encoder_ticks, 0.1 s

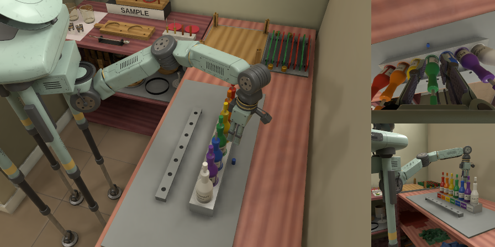R joints -7 115 93 61 63 104 -18, 763 -255 205, -10 3 -99, -61 -79 4, 33. Torso joints 609. Base. Camera 554 -883 981, 4 67 -74, 99 -10 -4
1964,3351,3102,2737,2768,3232,1846,33,609,0,0,2048

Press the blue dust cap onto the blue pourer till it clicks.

1964,3313,3134,2741,2775,3199,1755,33,609,0,0,2048
